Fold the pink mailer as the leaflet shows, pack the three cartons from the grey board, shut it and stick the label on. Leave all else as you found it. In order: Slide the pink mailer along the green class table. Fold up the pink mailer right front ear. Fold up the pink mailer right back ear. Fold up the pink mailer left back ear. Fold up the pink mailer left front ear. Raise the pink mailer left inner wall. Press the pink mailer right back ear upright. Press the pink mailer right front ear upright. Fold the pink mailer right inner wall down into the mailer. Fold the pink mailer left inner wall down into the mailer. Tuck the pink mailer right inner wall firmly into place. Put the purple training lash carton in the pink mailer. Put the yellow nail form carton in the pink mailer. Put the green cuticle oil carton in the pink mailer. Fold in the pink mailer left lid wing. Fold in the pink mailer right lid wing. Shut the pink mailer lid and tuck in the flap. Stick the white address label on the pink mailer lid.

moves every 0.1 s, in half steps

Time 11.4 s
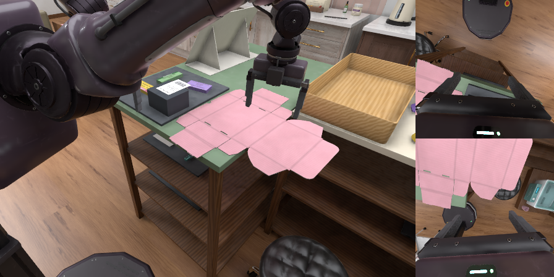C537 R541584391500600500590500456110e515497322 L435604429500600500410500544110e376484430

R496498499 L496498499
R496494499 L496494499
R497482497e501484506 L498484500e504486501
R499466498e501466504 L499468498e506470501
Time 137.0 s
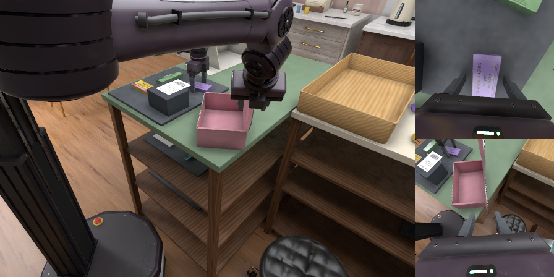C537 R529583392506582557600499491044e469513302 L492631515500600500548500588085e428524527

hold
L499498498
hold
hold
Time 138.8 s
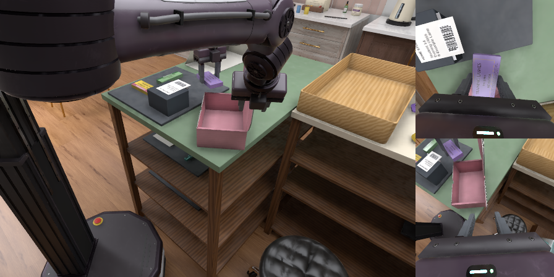C537 R529583392506582557600499491044e469512302 L504606476500600500590500543054e445514519

L535500375498558500500e590466419
L536502377500560500500e587478406
L538508380500558498500e575496405
L533522389500552498500
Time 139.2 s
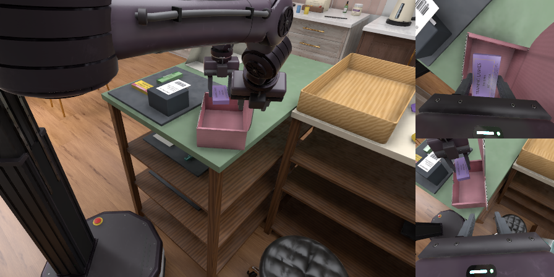C537 R529583392506582557600499491044e469512302 L513608449500600500600500500054e463509500

L519552432500532500500
L504580476
L498592500
L497588505499500498500
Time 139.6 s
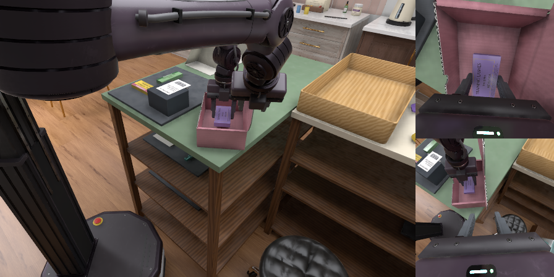C537 R529583392506582557600499491044e469512302 L515626443499600500600501490054e469518489

L497562503
L498534501500500498517
L496514501
hold
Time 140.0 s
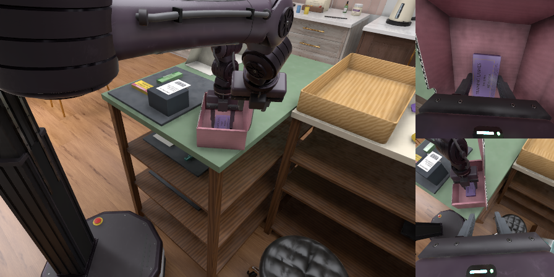C537 R529583392506582557600499491044e469512302 L515633443500600500599500490059e469524487

L498498501
hold
hold
L498490501
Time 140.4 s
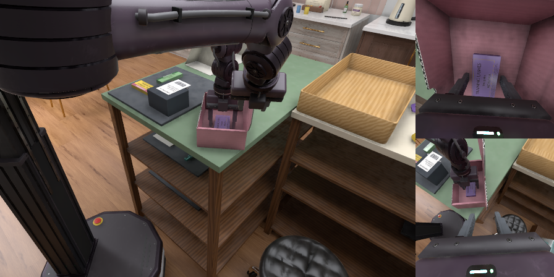C537 R529583392506582557600499491044e469512302 L515633443500600500599500490071e469524487

L498444501
L495398503500498500500
L480388514500494500500
L458404529500488502500
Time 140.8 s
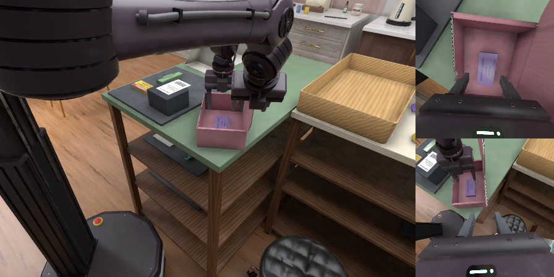C537 R529583392506582557600499491044e469512302 L512613445501600500600499493071e467515494

L431440553500480502500
L412476573500474500500
L402492581500470500500e425494587
L400494581500470502500
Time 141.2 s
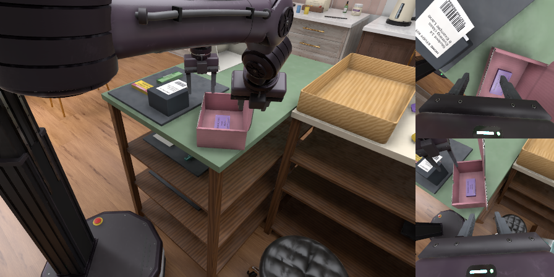C537 R529583392506582557600499491044e469511302 L493607461501600500599499514071e453511513

L400494579500470502500
L401496577500470502503
L406496574500472500500
L411500569500472500505
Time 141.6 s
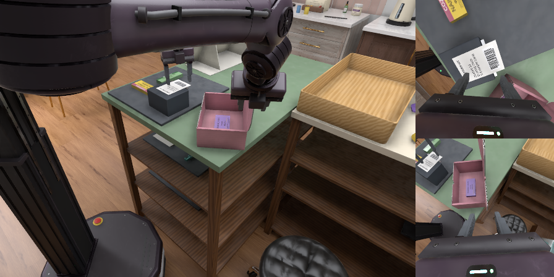C537 R529583392506582557600499491044e469511303 L472606478501600500594499535071e429512528

L416504566500472502500
L420506567501472502506
L420506565502472500500
L418506564500472500503e377510499
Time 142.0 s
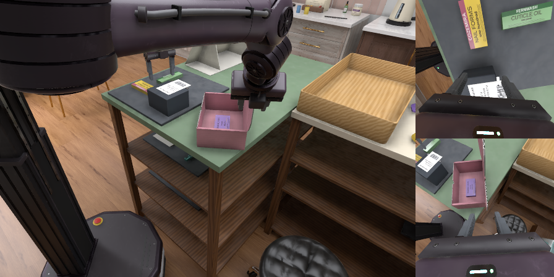C537 R529583392506582557600499491044e469511303 L454608493500600500584500555082e402513533

L418504564500474500500e371512489
L418504564500474500503e381508475
L421506563500472500500e392490469
L426506560502474500500e409482467
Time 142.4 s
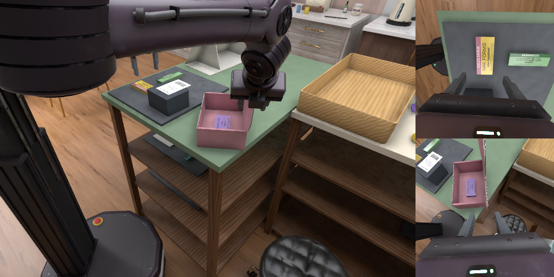C537 R529582392506582557600499491044e469512303 L437609507501600500570500571085e373514528

L454502536502484500500
L485500511
hold
hold
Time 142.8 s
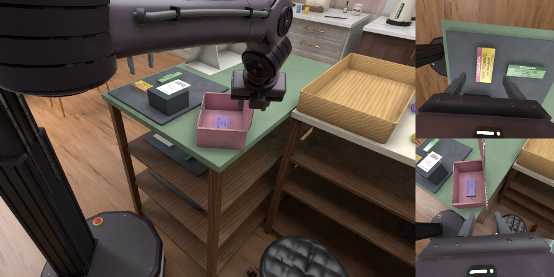C537 R529583392506582557600499491044e469512303 L433610510500600500567500574085e366512525

hold
hold
L494498499
hold
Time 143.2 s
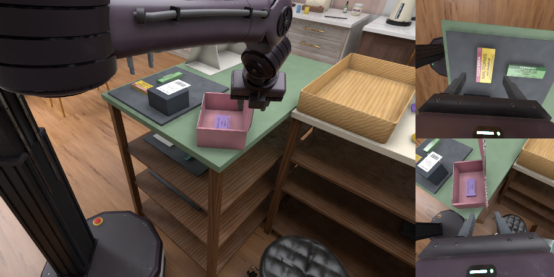C537 R529583392506582557600499491044e469512303 L433610510500600500567500574085e366512525

hold
hold
L498538500
L496576499
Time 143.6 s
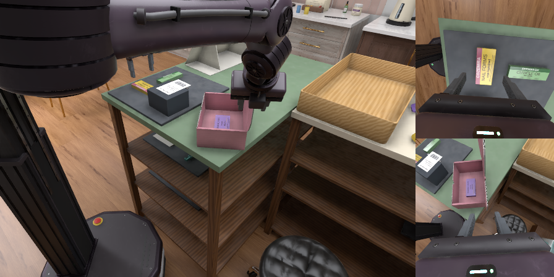C537 R529583392506582557600499491044e469512303 L433616510500600500567500574085e368512526

L496576501500500500500
L498558501
L498546500
L497540497
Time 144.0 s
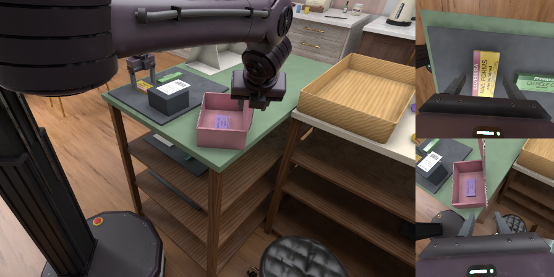C537 R529583393506582557600499491044e469512303 L433629511500600500567500574085e376512529

L497522497
hold
hold
L499498498500500500465
hold
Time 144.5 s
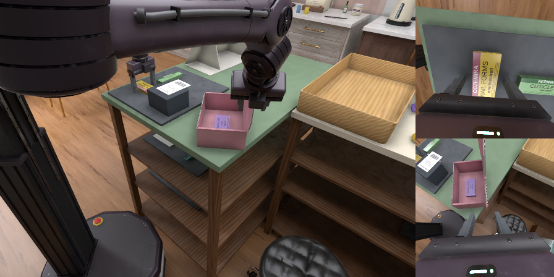C537 R529583392506582557600499491044e469512303 L433631511500600500567500574085e379512530

hold
hold
hold
hold
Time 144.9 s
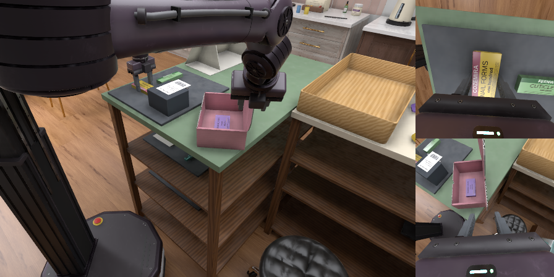C537 R529583392506582557600499491044e469512303 L433631511500600500567500574054e379512530

hold
hold
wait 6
L499452498
L501406496
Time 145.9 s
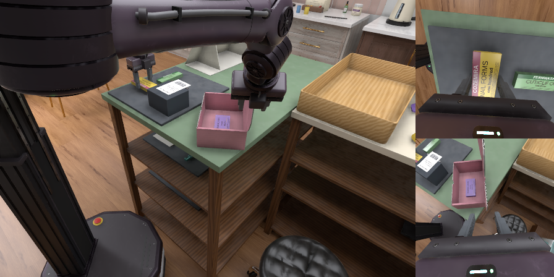C537 R529583393506582557600499491044e469512303 L433624511500600500567500574054e376512529

L504392493
L514400485500502500500
L547432460500514502500
L582466434500528502500
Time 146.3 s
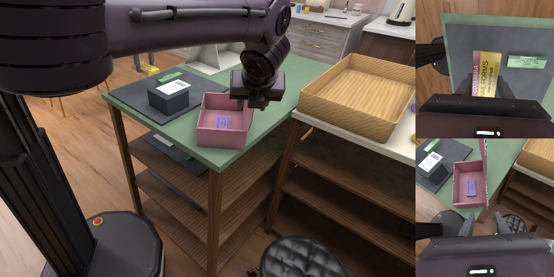C537 R528582392506582557600499491044e469512303 L440606504500600500572500569054e373511528

L600490419500534500500
L601498416500534500500
L597498415500534500500
L595498414500532498500
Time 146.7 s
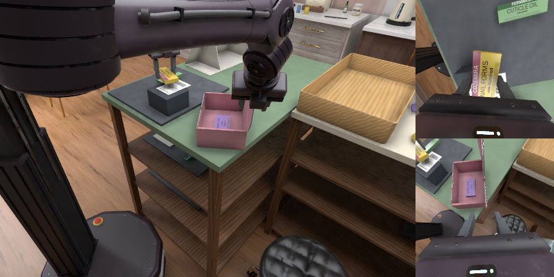C537 R529583393506582557600499491044e469512303 L463606487499600500588501548054e407514533

L593498416500532498500e648504468
L595498416500532498500e641500452
L599498417500532498500e632494440
L597500417498532500500e622484429
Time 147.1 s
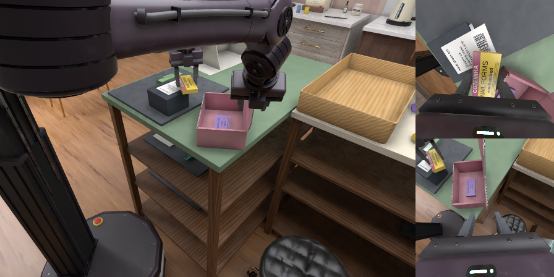C537 R529583392506582557600499491044e469512303 L485606468500600500597500525054e438514524

L597498417498534500500
L597498417500534498500
L597500415500532498500e592494401
L594506420500532498500e581484396
